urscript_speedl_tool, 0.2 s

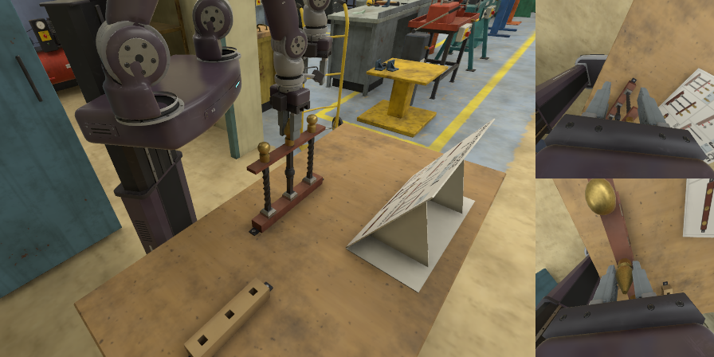R 41 375 704, 0 100 0, 68 0 -74, 29. L 129 315 938, 0 100 -1, 92 0 -40, 48. Base. Camera 629, -3 60 80, 100 5 0

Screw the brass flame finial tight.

speedl(in_tool([0.000, 0.002, 0.000, 0.01, 0.01, -1.53]), a=5) # right
rq_move(149) # right
speedl(in_tool([0.000, 0.000, 0.000, 0.00, 0.00, 0.00]), a=5) # left
rq_move(124) # left
set_base([0.000, 0.000, 0.00])
